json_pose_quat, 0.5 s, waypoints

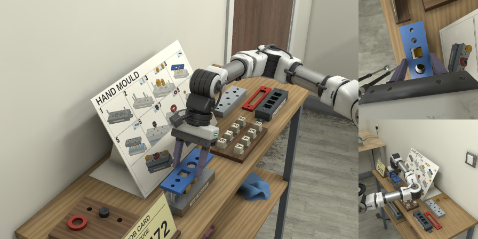R 588 373 91, -3 38 -93, 99 10 0, 58. Camera 8 1189 894, 50 -67 -55, -81 -59 -1
{"arm": {"position": [0.588, 0.373, 0.091], "rotation": [0.142, -0.658, -0.728, -0.131], "gripper": 0.058}}

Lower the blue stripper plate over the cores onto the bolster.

{"arm": {"position": [0.588, 0.373, 0.079], "gripper": 0.048}}
